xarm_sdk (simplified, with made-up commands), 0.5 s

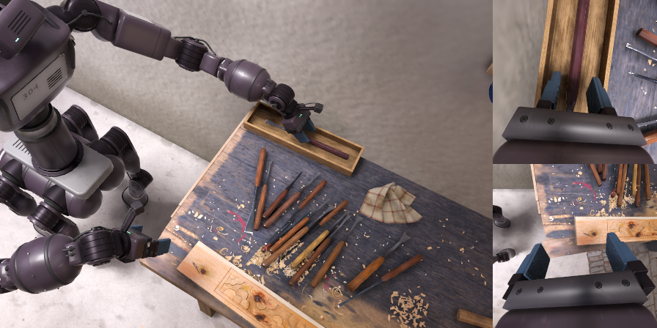R 691 -179 209, 25 63 -74, 95 0 32, 94. L 858 454 48, 65 2 -76, 2 -100 0, 44. Camera 1112 -437 1321, -25 45 -86, 86 51 2
right.set_servo_cartesian([691.0, -178.6, 208.8, 156.4, -36.6, 104.7])
right.set_gripper_position(850)
left.set_servo_cartesian([858.5, 454.2, 47.7, 180.0, -40.4, 1.4])
left.set_gripper_position(400)

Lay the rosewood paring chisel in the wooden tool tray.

right.set_servo_cartesian([690.9, -178.6, 208.9, 156.4, -36.5, 104.7])
left.set_servo_cartesian([839.3, 412.8, 133.2, 180.0, -40.4, 1.4])
left.set_gripper_position(762)
